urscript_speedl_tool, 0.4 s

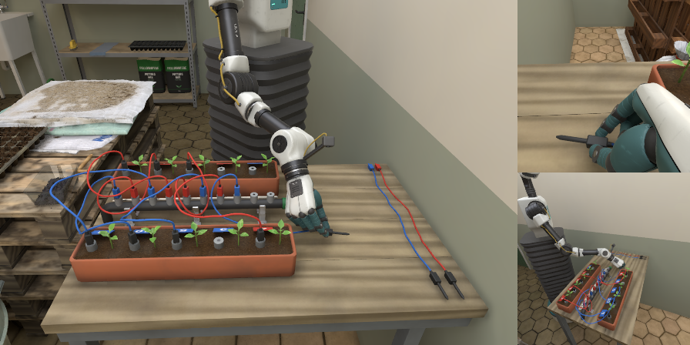R 164 550 622, 55 82 -17, -30 1 -95, 1, tips 15 35 124, 16 57 126, 7 44 64, -10 41 57, -21 40 52. Base. Camera 586, 1 53 85, 100 -1 0

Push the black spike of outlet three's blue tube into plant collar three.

speedl(in_tool([0.091, 0.004, -0.142, -0.05, -0.38, -0.10]), a=5)
rq_move(255)
set_thumb([0.003, 0.002, -0.001])
set_index([0.002, -0.002, -0.002])
set_middle([0.000, 0.003, -0.001])
set_ring([-0.002, 0.004, -0.006])
set_little([-0.001, 0.003, -0.003])
set_base([0.000, 0.000, 0.000])
